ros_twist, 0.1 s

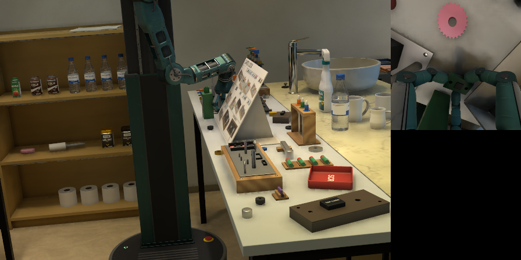R -134 315 840, 0 0 -100, 100 4 0, 36, tips 0 -25 135, 23 13 136, -23 13 136. Base. Camera 2096 42 1373, -96 6 -26, 8 99 -7

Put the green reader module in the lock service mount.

twist: {linear: {x: -0.006, y: 0.004, z: 0.214}, angular: {x: 0.00, y: 0.00, z: 0.00}}
gripper: {position: 0.021}
thumb: {thumb_x: 0.000, thumb_y: 0.000, thumb_z: 0.000}
index: {index_x: 0.000, index_y: 0.000, index_z: 0.000}
middle: {middle_x: 0.000, middle_y: 0.000, middle_z: 0.000}
cmd_vel: {linear: {x: 0.000, y: 0.000}, angular: {z: 0.00}}
